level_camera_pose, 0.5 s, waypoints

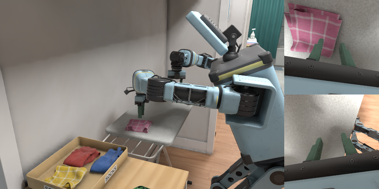R 216 454 1426, 0 100 0, 100 0 -4, 47. L -9 537 1208, -2 100 -6, 25 7 97, 41. Base. Camera 1466, 0 33 95, 100 1 0
R554613606500600500600500496047 L498634552498600494525507597041 B500500500

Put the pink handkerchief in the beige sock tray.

R554614606 L499644551498600494526506596041
